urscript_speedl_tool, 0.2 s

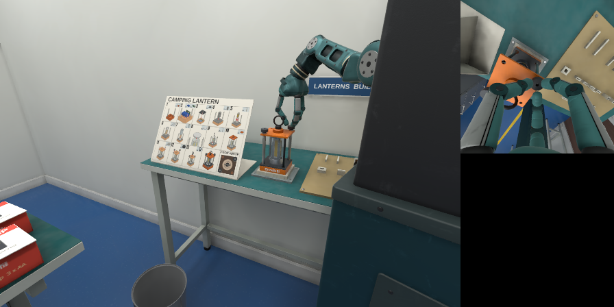R 215 186 797, 1 100 -1, 90 -1 -44, 18, tips 0 -17 153, 15 9 152, -15 8 152. Base. Camera 370, -1 35 94, 100 2 0

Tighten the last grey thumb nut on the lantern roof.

speedl(in_tool([0.000, 0.000, 0.015, 0.04, 0.02, -1.29]), a=5)
rq_move(225)
set_thumb([0.000, 0.000, 0.000])
set_index([0.000, 0.000, 0.000])
set_middle([0.001, -0.001, 0.006])
set_base([0.000, 0.000, 0.00])
